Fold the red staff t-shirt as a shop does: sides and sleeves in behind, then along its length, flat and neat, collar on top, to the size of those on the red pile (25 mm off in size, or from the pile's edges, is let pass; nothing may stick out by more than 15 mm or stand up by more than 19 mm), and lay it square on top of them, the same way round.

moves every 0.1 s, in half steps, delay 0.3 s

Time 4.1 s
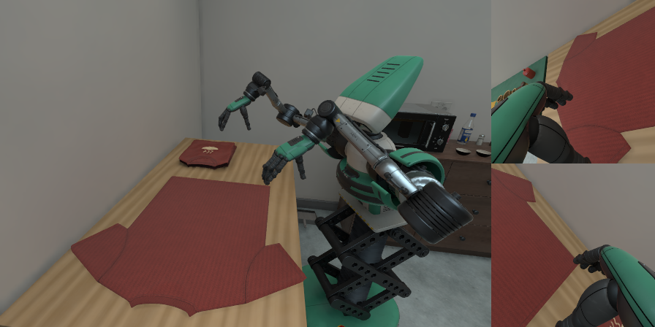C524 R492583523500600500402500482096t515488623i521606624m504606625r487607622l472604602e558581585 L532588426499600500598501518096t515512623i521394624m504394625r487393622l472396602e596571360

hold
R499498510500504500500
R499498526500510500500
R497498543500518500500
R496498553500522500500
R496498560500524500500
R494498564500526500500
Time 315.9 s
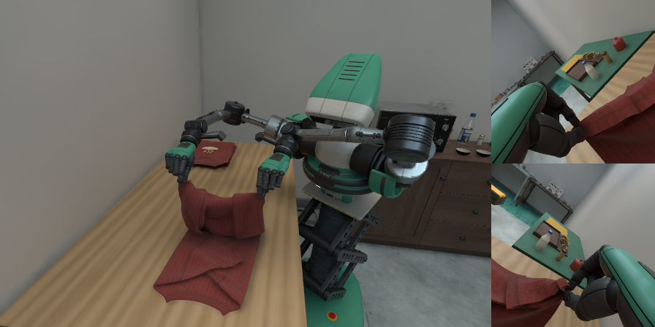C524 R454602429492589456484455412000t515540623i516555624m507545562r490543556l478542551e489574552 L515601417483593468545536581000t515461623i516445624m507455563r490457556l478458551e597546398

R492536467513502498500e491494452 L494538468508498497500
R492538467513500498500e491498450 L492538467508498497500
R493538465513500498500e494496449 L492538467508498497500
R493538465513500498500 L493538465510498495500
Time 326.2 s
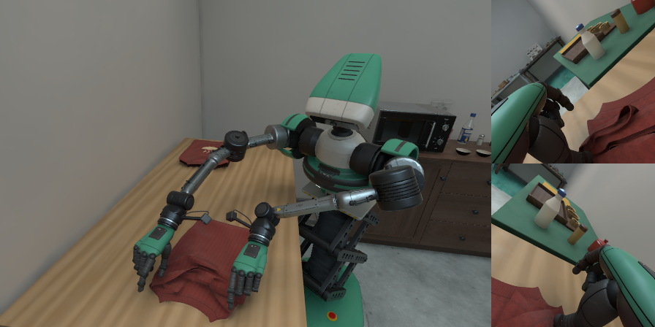C524 R445645377487593465467463413044t515507625i515587626m506543575r490540566l479539560e494590489 L501646368487593466536537586044t515494624i515413626m506456574r490460566l478461559e592572387

L506490508514498493500t500496500i500504500m499500500r501500500l500500501
L505490507515498495500t500499500i500501500
L505488507515498495500t500495499i500505499m500500499r500500499l501500500
L503488505515498495500t500499500i500502500m500500501r499500500l500501500
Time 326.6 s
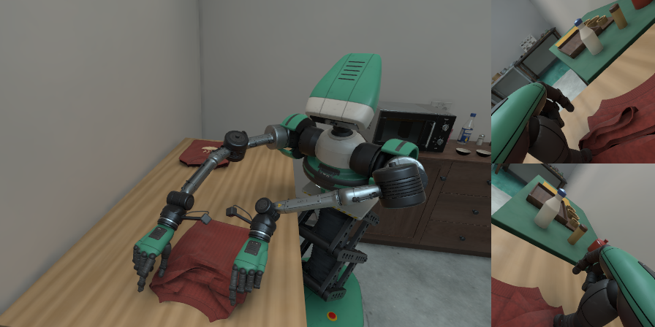C524 R445645377487593465467463413044t515507625i515587626m506543575r490540566l479539560e494590489 L502644370489596474536529589038t515490624i515416626m507456574r490460566l479461559e593570386

L503488505515500495500t500498500i500503500l500501500
L503490505515500495500t501493500i501507500m500500499r500499499l500500499
L502490504514500493500t501500500i500501500m500500501r500500501l500499500
L502492504514500493500t500495500i500505500m500500499r500499500
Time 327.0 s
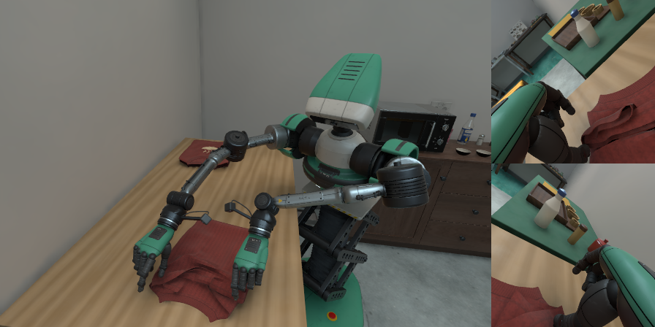C524 R445645377487593465467463413044t515507625i515587626m506543575r490540566l479539560e494590489 L503642372493598484535518592030t515484624i515422625m506456573r490460565l479461559e594570386

L500492503512500495500t499500500i499500500m500500501r500500501l500500501
L502492501511500496500t500497500i500505500
L502494501508500497500t500500501i500499500
Lt500501500i500499500
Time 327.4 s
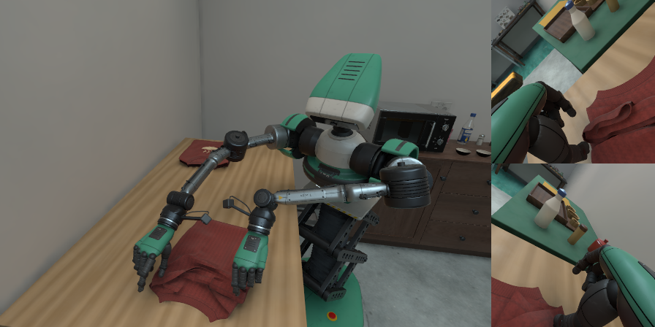C524 R445645377487593465467463413044t515507625i515587626m506543575r490540566l479539560e494590489 L503640373497600494536507593026t515482624i515425625m506457574r490460566l479461559e595570385

L500498500t500501500
hold
hold
L502500501497500500500t500499500i500501500
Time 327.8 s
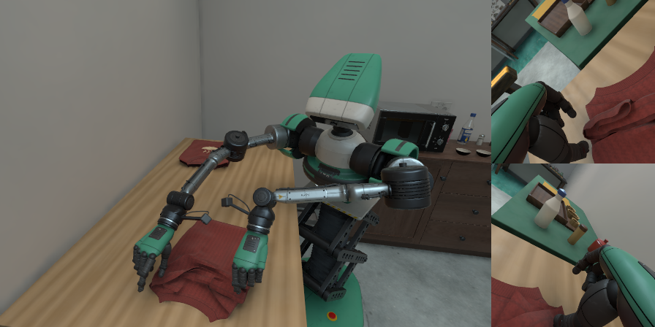C524 R445645377487593465467463413044t515507625i515587626m506543575r490540566l479539560e494590489 L504639373499600500535501594024t515481625i515426626m506457574r490460566l478461560e596570385

L504502501493500502500
L504504501489500504500t500495499i500505499m500500499l500500499
L506504500486500507500t500498500i500502500m500500501l501500500e502492501
L506506500483500507500t500497500i500503500m500500499
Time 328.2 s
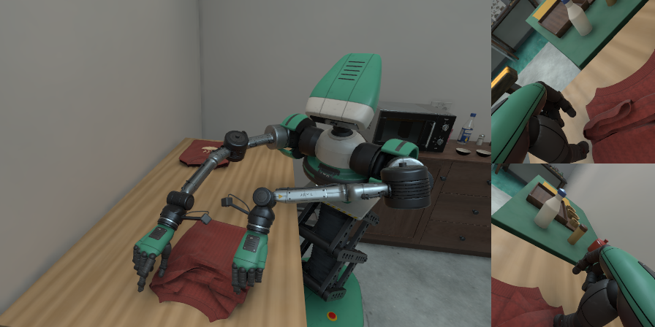C524 R445645377487593465467463413044t515507625i515587626m506543575r490540566l479539560e494590489 L504639373499600498535502593024t515481624i515426626m506456574r490460566l478461560e596570385

L506508500483498507500t500494499i500506499m500500498r500500498l500500498
L504514498482498505500t500501500i500501500m500499500r500500501l500500501
L503516500482500505500t500496499i500504499m500499500r500500499l500500499
L503518500482500505500t500501501i500499501m500500502r500500501l500500501
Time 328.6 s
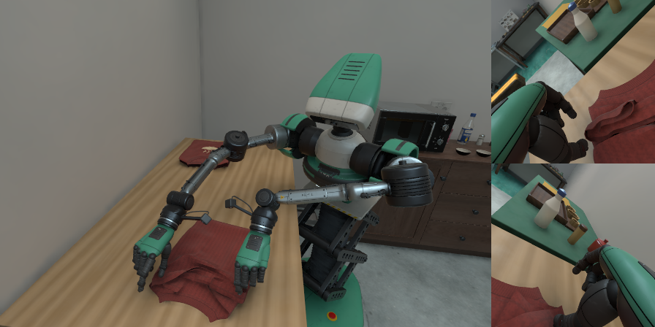C524 R445645377487593465467463413044t515507625i515587626m506543575r490540566l479539560e494590489 L505640373495599488535513593020t515477624i515429625m506457574r490460566l479461560e596569385

L503518500483500507500t500498500i500502500m500500501
L503520500483500507500t500501501i500500501
L500520500485500505500t500497500i500503500e485506508
L500520500488500505500t500493499i500507499m500500498r500500498l501500498e485506508
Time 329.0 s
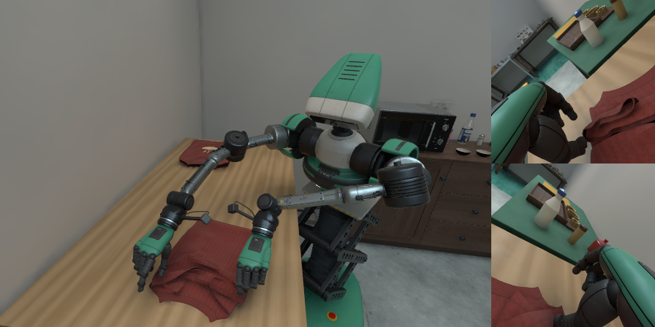C524 R445645377487593465467463413044t515507625i515587626m506543575r490540566l479539560e494590489 L505644372491597476534525591016t515475624i516431625m506456574r490460565l479461559e594570386

L500518500490500505500t500499500i499500500m500500501r500500501l501500500
L500512503m500500501r500500501
Lm500500501r500500501l500500501
hold
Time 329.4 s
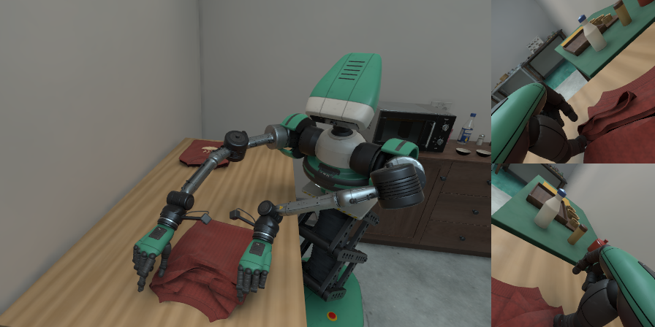C524 R445645377487593465467463413044t515507625i515587626m506543575r490540566l479539560e494590489 L505648372488594467533535588010t515471624i516436625m506456573r490460565l479461559e592571387

Li500501500
L501500498t501495499i501506499m500500499r500500499
Lt500497500i500503500m500501500r499500500
Li500503499m499500500r499500500
Lt500494499i500506499m500500499r500500499l500500499
L500498500t500501500i500501500m500499500r501500500l501500500
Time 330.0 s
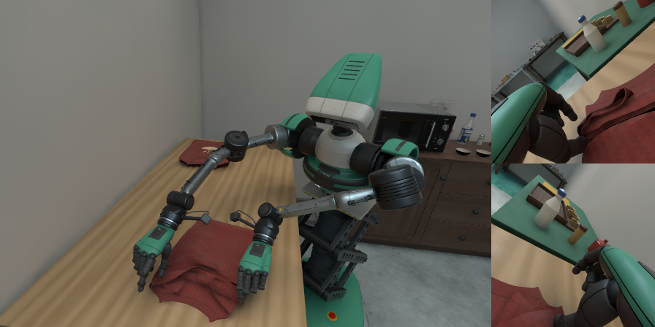C524 R445645377487593465467463413044t515507625i515587626m506543575r490540566l479539560e494590489 L505649372487593466533537587013t515473624i515434625m506456574r490460566l479461559e591572387

Lt500497499i500503499r500500499
Lt500494498i501507498m500500497r500499498l500500498
L500500500t501490497i502510497r500500497l500500497
L498500499t501492498r500500497
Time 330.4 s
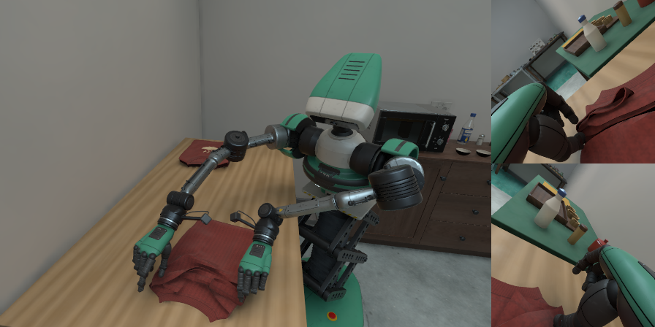C524 R445645377487593465467463413044t515507625i515587626m506543575r490540566l479539560e494590489 L505649372487593466533536587005t515468624i516439625m506456573r490460565l479461559e591572387

Lm500500497r500500497l501499497
Lm500500497r500500497
Lt500496499i500503499m500500497l501499498
Li500504499m500500497r500499497l500500498
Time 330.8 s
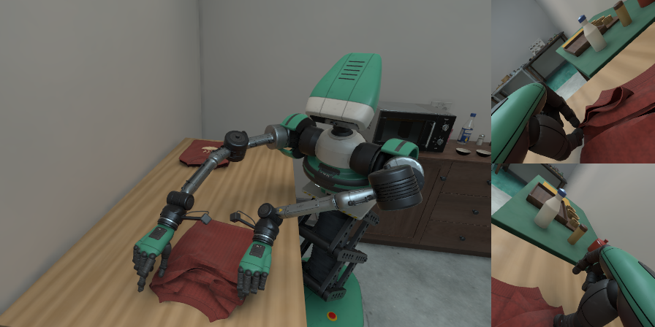C524 R445645377487593465467463413044t515507625i515587626m506543575r490540566l479539560e494590489 L505649372487593466533537587000t516462622i517446623m506456570r490460563l479461557e591572387

L500500500m500500497l500500498
Lm500500497r500499497l500500498
Lt501495499m500500497l500499498
Li501504499m500499498r500499498
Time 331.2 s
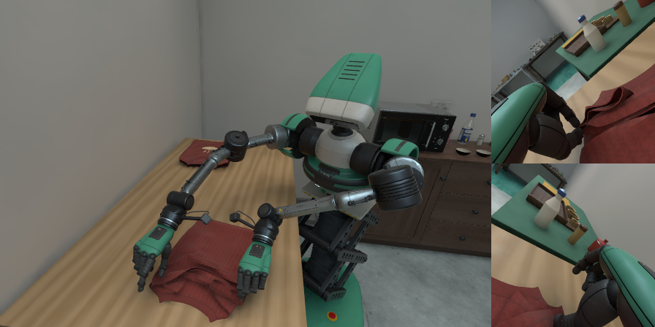C524 R445645377487593465467463413044t515507625i515587626m506543575r490540566l479539560e494590489 L505649372487593466533536587000t516462622i517446623m506456567r490459559l479460554e591572387

Lm500499498
Li501505499r499499499l500499499
Lt500494498i500506498r499499499
hold
Li501506498
hold
L501494498
L501488496503500500500
L500482494505500497500
L499478492508500497500
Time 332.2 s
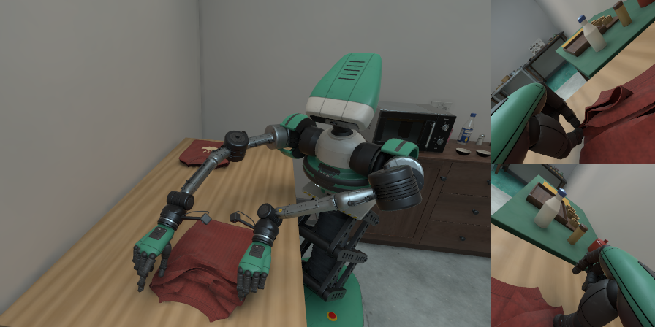C524 R445645377487593465467463413044t515507625i515587626m506543575r490540566l479539560e494590489 L504649372487593466533536587000t515462623i517447624m507455563r490457556l478458551e591572387

L499476492511500496500
L499474489512500495500
L498476490512500495500
L498476490512500495500e510488498
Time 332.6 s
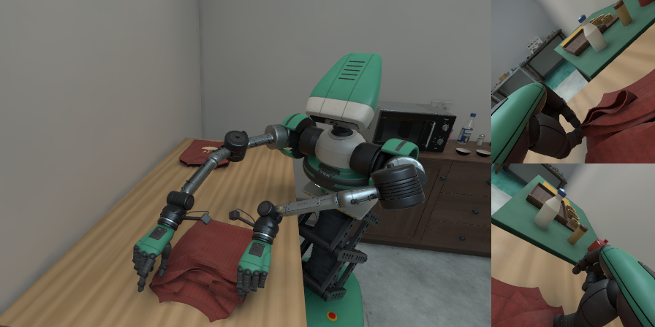C524 R445645377487593465467463413044t515507625i515587626m506543575r490540566l479539560e494590489 L504646371488594469533533588000t515462623i517447624m507455562r490457556l478458551e593571386

L499478489512500495500e510488498
L498476487512500495500e507492498
L498480490515502495500e507492498
L496480489514500496500e506492500
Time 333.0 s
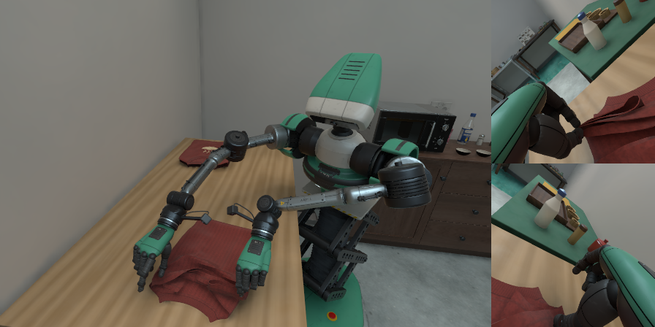C524 R445645377487593465467463413044t515507625i515587626m506543575r490540566l479539560e494590489 L504642369492597477534524591000t515462623i517447624m507455562r490457556l478458551e595569385

L497482492512500495500e504500498
L497484492512500495500e501502498
L497486492512500495500
L495490490511500496500
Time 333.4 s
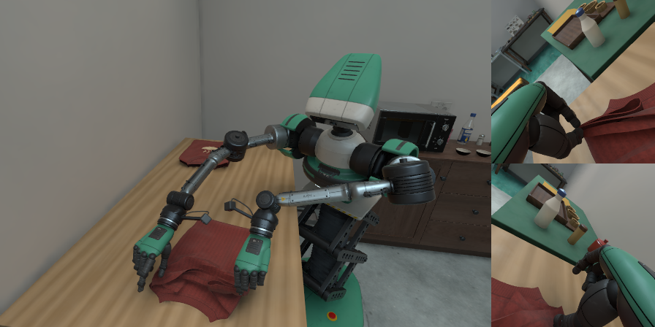C524 R445645377487593465467463413044t515507625i515587626m506543575r490540566l479539560e494590489 L504638367495599487535514593000t515462623i517447624m507455562r490457556l478458551e597567385

L495492493510500498500
L497494495508500497500
L498494496
L498498499503500500500
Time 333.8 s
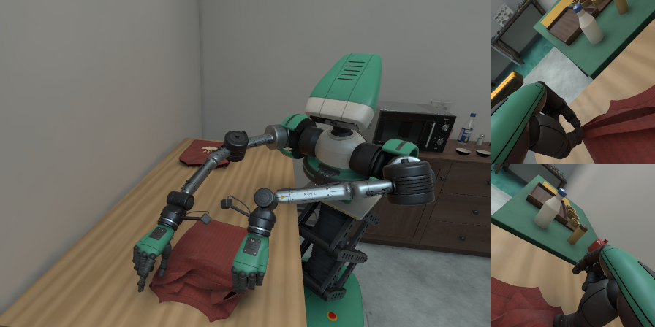C524 R445645377487593465467463413044t515507625i515587626m506543575r490540566l479539560e494590489 L503635365498600495535505593000t515462623i517447624m507455562r490457556l478458551e596568385

hold
hold
hold
hold
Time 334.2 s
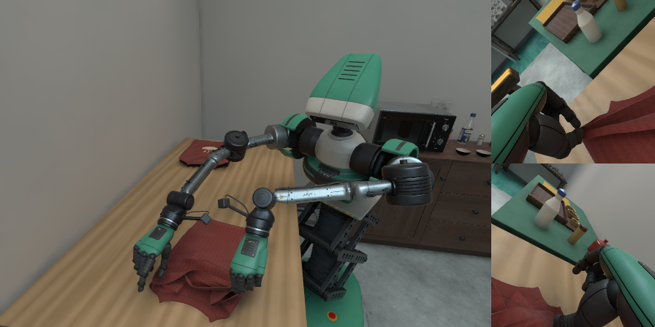C524 R445645377487593465467463413044t515507625i515587626m506543575r490540566l479539560e494590489 L503634364500600499535501594000t515462623i517447624m507455562r490457556l478458551e596569385

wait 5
Rt500501500i500502500
R502496501
R500492503t500505500i500497500m500500499r500500499l500500499
R499488504501500498500t500502500i500500499m500500499r499500500l500499500 L502498501
R500488506503500500500t500504500i500495500m501500500r500500501
R500488506503500500500t500503500i500497500m500500501r500500501
R502488504503500500500i500495500
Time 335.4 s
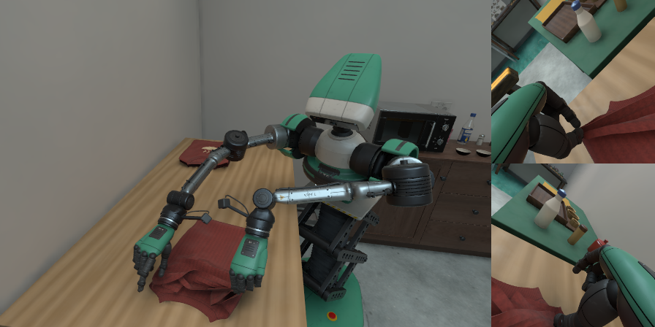C524 R445645377487593465467463413043t515508625i515588626m506543574r490540566l479539560e493590490 L503634364499600499535501594000t515462623i517447624m507455562r490457556l478458551e596569385

R502490504503500497500t500503500i500496500l500501500
R502492504t500503500i500496500
R500494506503500500500t500503500i500495500
R503494505503500500500t500503500i500495500
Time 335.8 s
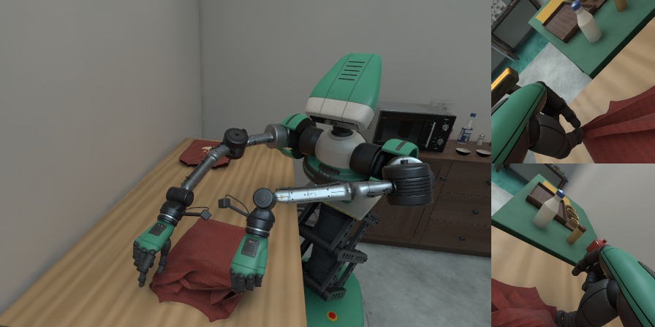C524 R445643378487594467467465412037t515512625i515584626m506543575r490540566l478538560e493588490 L503634364499600499535501594000t515462623i517447624m507455562r490457556l478458551e596569385

R502494504504500498500t500503500i500495500
R502496504t500504500i500495500
R502500504t500504500i500496500
Rt500504500
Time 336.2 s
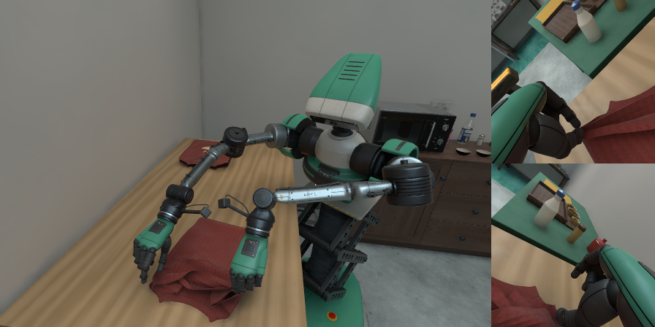C524 R445642379488594469467467412031t515515625i515578626m506543575r490540566l478539560e493587491 L503634364499600499535501594000t515462623i517447624m507455562r490457556l478458551e596569385

R500498503501500498500t500504499i500495499m500500499r500500499
Rt500501500i500499500
Rt500501500
hold
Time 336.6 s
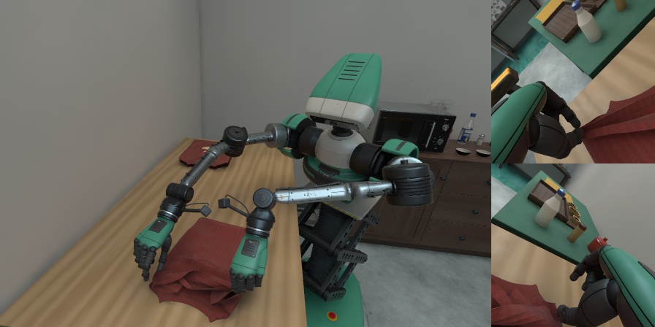C524 R446641380489595470467468411024t515519625i515573626m506543575r490540566l478539560e492586491 L503634364499600499535501594000t515462623i517447624m507455562r490457556l478458551e596569385

hold
R499500504 L500498503 B501501501
R498500511 L498498509500502500500 B503502502
R497500519 L495500514 B504503503
R496500523500502500500 L496502520 B506504504
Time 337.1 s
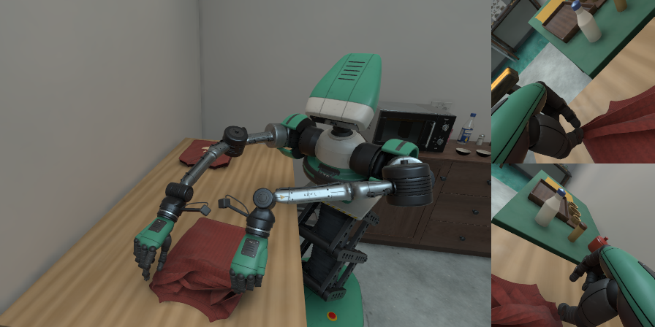C524 R446641380489595471466469411022t515521624i515572626m506543574r490540566l478539560e492586491 L503634364499600499535501594000t515462623i517447624m507455562r490457556l478458551e596569385

R495500530 L495500527498502499500 B507505505
R492498536500504500500 L494498532500504500500 B509506506
R493502542502504501500 L491500535 B510507507
R492498546500504500500e488466538 L491500537500502500500 B511509508
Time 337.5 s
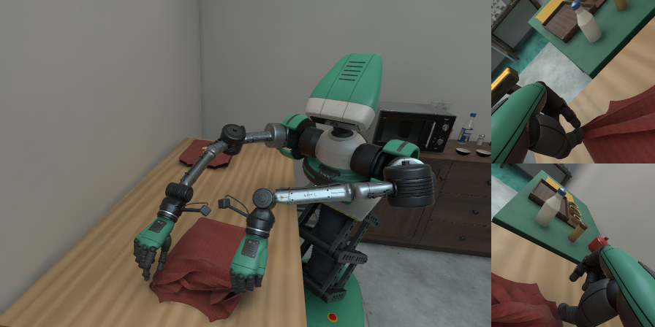C524 R445641380489595470467469411021t515521624i515572626m506543574r490540566l478539560e490585492 L503634364500600499535501594000t515462623i517447624m507455562r490457556l478458551e596569383

R493500550500504500500e489466540 L490500542500504500500 B512509509
R492500554500504500500e489470543 L490498545500504500500 B513510510
R491500556500504500500e492470543 L489498546500504500500 B513510510
R490502557501504498500e492476546 L488500548501504498500 B513510510
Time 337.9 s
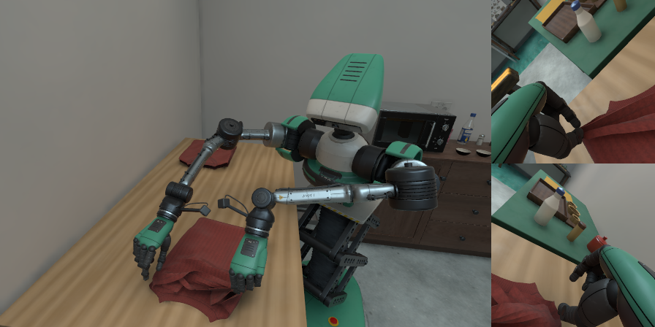C524 R445641380489595471466468411021t515521624i515572626m506543574r490540566l478539560e487579492 L502634364500600499535501594000t515462623i517447624m507455562r490457556l478458551e595568380

R493498557501504498500e494472543 L489498549500504500500 B514510510
R493498557501504498500e496474541 L489498549500504500500 B514510510
R492502554500504500500e496478541 L489500546500504500500 B513510510
R492500552500504500500e497484543 L490498542500504500500 B512509510
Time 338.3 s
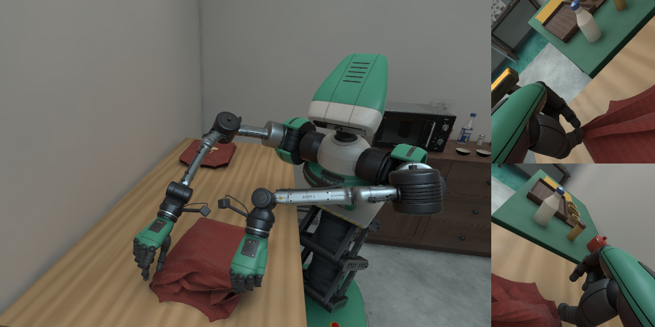C524 R445641380489595470467468411021t515521624i515572626m506543574r490540566l478539560e484573492 L503634364500600500535500594000t515462623i517447624m507455562r490457556l478458551e595567375

R493500550 L492498543500504500500 B512509509
R495498546500504500500 L491498540500504500500 B511508508
R496500541 L491500535 B510508507
R497500534 L493500529500502500500e485496511 B509506506
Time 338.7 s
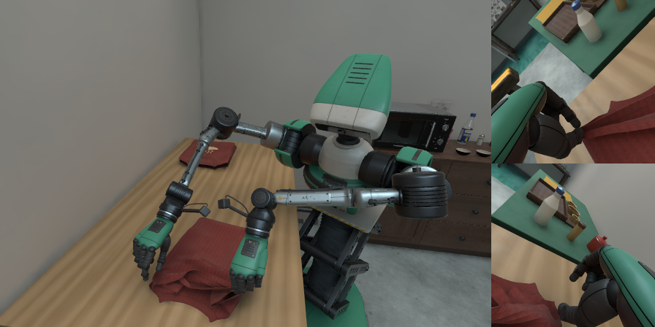C524 R445641380489595470466468411021t515521624i515572626m506543574r490540566l478539560e482568490 L503634364500600499535501594000t515462623i517447624m507455562r490457556l478458551e594566370

R496500529501502498500 L495500524500502500500e491490511 B507505505
R499500523 L496500520e493494508 B505504504
R498500517 L497498516 B504503503
R501496508
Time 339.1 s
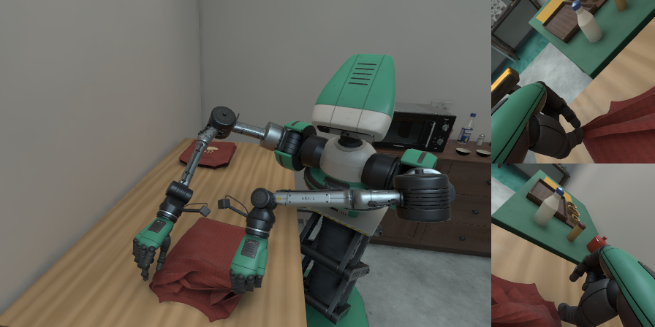C524 R445641380489595470467468411021t515521624i515572626m506543574r490540566l478539560e480568490 L502634364500600499535501594000t515462623i517447624m507455562r490457556l478458551e593566367

hold
hold
hold
hold
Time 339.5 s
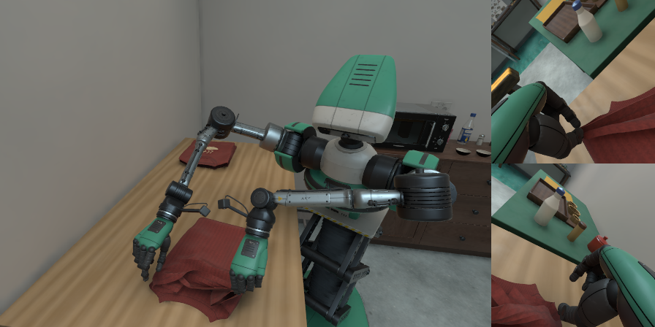C524 R445641380489595471467469411021t515521624i515572626m506543574r490540566l478539560e479568490 L502634364500600500535501594000t515462623i517447624m507455562r490457556l478458551e592565366

hold
hold
hold
hold
R500500500507500498500t500501500i500499500
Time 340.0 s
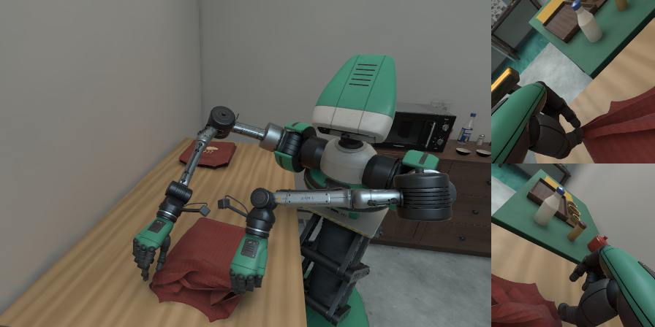C524 R445641380490595471467469411021t515521624i515572626m506543574r490540566l478539560e479568490 L502634364500600499535501594000t515462623i517447624m507455562r490457556l478458551e592565366

R500502497512502495500
R500500494517502493500t500505499i500494499l501500499
R501504496521502492500t500501500i500499500l501500500e495520485
R500504497522502490500t500504499i500495499l501500499
R498504496525504490500t500500501i499500500m500500501l500499500e495526475 Le498500499
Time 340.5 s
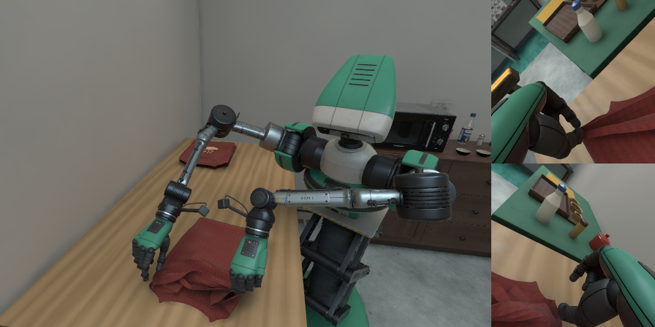C524 R445642380491596475466473410021t515522624i516572626m506543574r490540566l478539560e480566488 L502634364500600499535501594000t515462623i517447624m507455562r490457556l478458551e592565366

R498502493526504488500t500503499i500496499m500501500
R500506494528504490500t500500501i500501500m500500501r500500501l500500501e500526460
R498502493525502490500
R498504496525502490500
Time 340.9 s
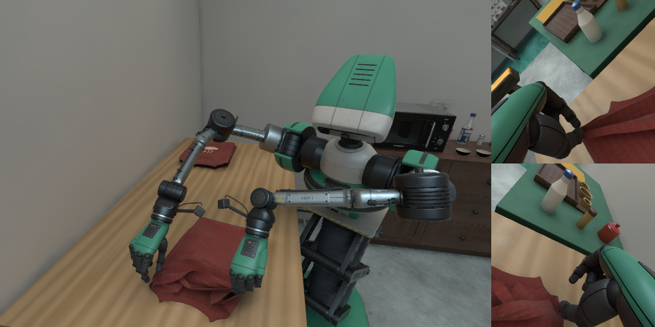C524 R445643380497599490463489408016t515525624i515568625m506543574r490540566l479539559e479570484 L502634364500600499535501594000t515462623i517447624m507455562r490457556l478458551e592565366

R498504496525504490500t500504499i500496500m500500499r500500499l500500499
R500504494522504493500t500501500i499500501m500500499r500500499l500500499
R500504494519502493500t500504499i500499500
R498502496515502495500t500499500m500500501
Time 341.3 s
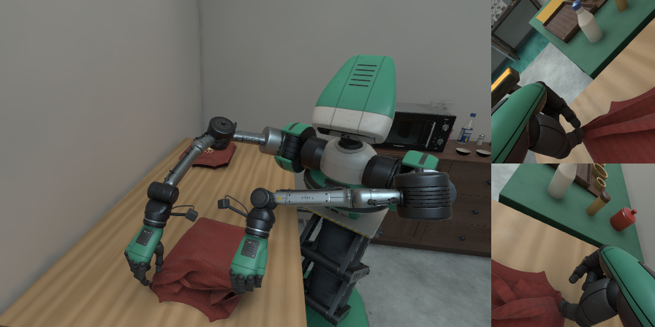C524 R445644379504600509461510409016t515525625i516569625m506543575r490540566l479539560e480574475 L502634364500600499535501594000t515462623i517447624m507455562r490457556l478458551e592565366

R498500499508502497500i500499500r500500501
hold
hold
hold
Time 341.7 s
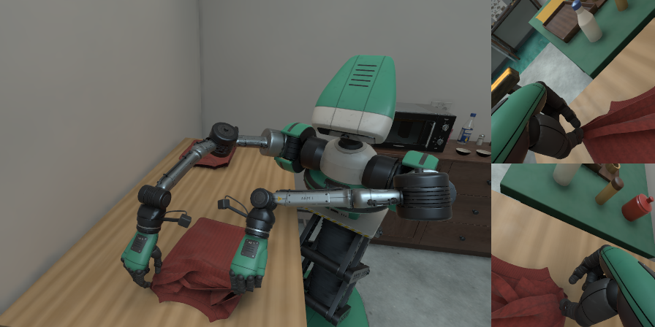C524 R444645379510597522460525412012t515528624i516567625m506543574r490540566l479539559e483576466 L502634364500600499535501594000t515462623i517447624m507455562r490457556l478458551e592565366

R500502500
R502506501497500500500i500499500
R502510501496500502500t500501500
R502510501495500503500t500499500
R502512501495500503500t500501500
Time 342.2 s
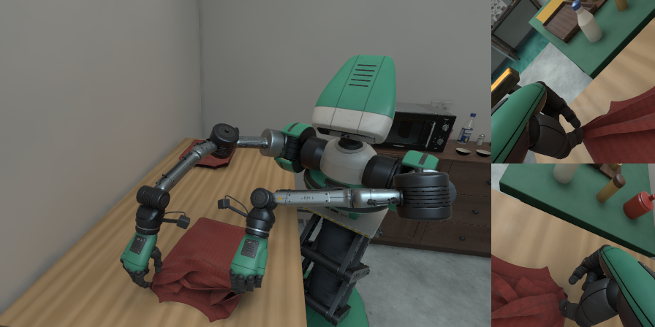C524 R444645379511597523459526412014t515526624i515567626m506543575r490540566l479539559e483577465 L502634364500600499535501594000t515462623i517447624m507455562r490457556l478458551e592565366

R502514501495500503500t500501500i500499500
R502514501496500502500t500504500i500495499m500500499r500500499
R502514501496500502500t500501500i500499500m500501500r500500499
R500512500495500503500r500500499
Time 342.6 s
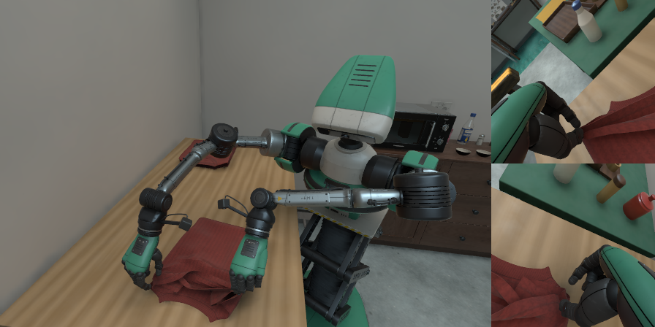C524 R445648379509598520459522411013t515526624i515567626m506543575r490540566l479539559e482577467 L502634364500600499535501594000t515462623i517447624m507455562r490457556l478458551e592565366

R502512501495500503500i499500500r500500501
R502510501496500502500t499500500i499500500r500500501
R502510501497500500500t500501500e500498503
Rm500499500
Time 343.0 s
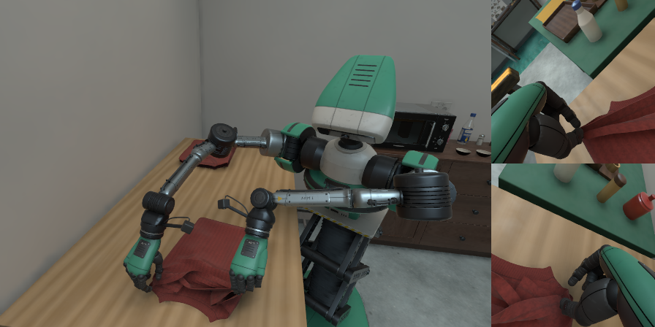C524 R445651379508598517459519411011t515529624i516565626m506544574r490540566l479539559e481578469 L502634364500600499535501594000t515462623i517447624m507455562r490457556l478458551e592565366

R500500500499500502500
hold
Rt500501500i500498500
Rt500503499i501495499m500500499r500500499
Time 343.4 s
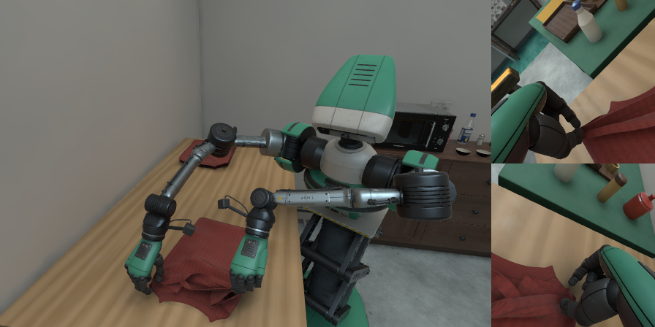C524 R445652379507599515459516410010t515529624i515565626m506544574r490540566l479539559e481577470 L502634364500600499535501594000t515462623i517447624m507455562r490457556l478458551e592565366

Rt500501500i500497500m500501500
R502498501t500501500i500497499
Rt501505499i501495498m500500499r500500499l500500499
Rt500499500i500501500m499500500r500500501l500500501
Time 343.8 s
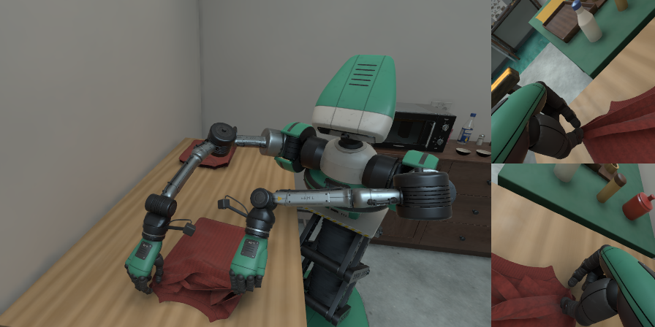C524 R445653379506599514459516410007t515531624i515562625m506543574r490540566l479539559e481577470 L502634364500600499535501594000t515462623i517447624m507455562r490457556l478458551e592565366

Rt500502500i500497500m500500499r500501500l501500500
Rt500505499i500495499m500500497r500501498l501500498
Rt501509498i502490497r500500497
R502500501t501509497i502491497m500500497r500500497
